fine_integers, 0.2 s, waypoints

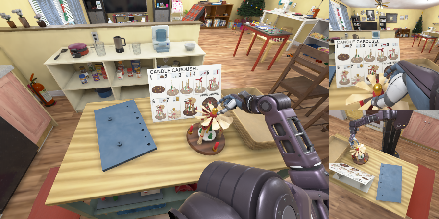R 256 -526 240, 54 33 -77, 50 -86 -2, 38, tips 13 5 105, 13 74 106, 6 37 63, -8 34 56, -18 32 50. Base. Head -43 44. Camera 108 -60 641, 52 -49 -70, -69 -73 0
25558,-52645,23982,-26973,-7177,-9599,3768,1259,478,10458,1273,7357,10564,560,3656,6256,-841,3383,5553,-1764,3247,4969,0,0,0,-7560,7694

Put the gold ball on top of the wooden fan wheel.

25586,-52662,23913,-26927,-7285,-9574,3783,1275,468,10444,1277,7377,10563,561,3657,6266,-845,3401,5529,-1827,3262,4933,1,2,-273,-7631,7675
